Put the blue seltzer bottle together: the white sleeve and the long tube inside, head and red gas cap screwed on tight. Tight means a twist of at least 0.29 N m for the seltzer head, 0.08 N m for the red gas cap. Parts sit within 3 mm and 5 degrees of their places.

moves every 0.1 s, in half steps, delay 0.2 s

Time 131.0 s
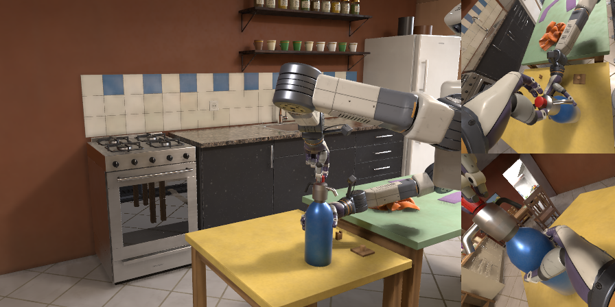C512 R573627575465521409407500536086t515499625i521603625m504598626r487598622l472595607e692598611 L572587575500600499472499404034t515478624i524429626m507428626r490461565l478461559e537508481

L496500502500422503500
L497498503500410503500
L500498503500400503500
L500500503500392503500
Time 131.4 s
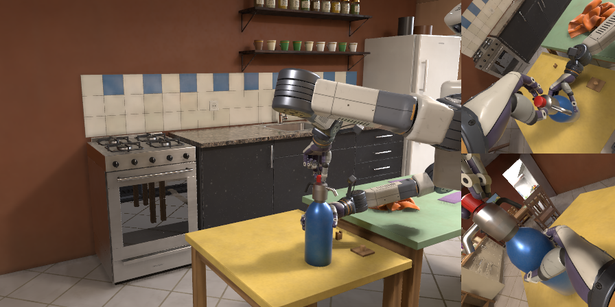C512 R573627575465521409407500536086t515499625i521603625m504598626r487598622l472595607e692598611 L572587575500600498521498402034t515478624i524429626m507428626r490460566l478461560e536515484

L500500500500388503500e526500602
L500500500499390502500
L500500500499420502500
L501500498499458502500
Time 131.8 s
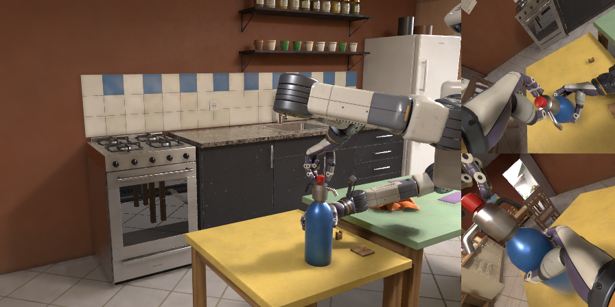C512 R573627575465521409407500536086t515499625i521603625m504598626r487598622l472595607e692598611 L572587575501600500581499442034t515478624i524429626m507428626r490460566l479461560e540516502

hold
hold
Rt500530500
Lt500495500i500506500m500506500
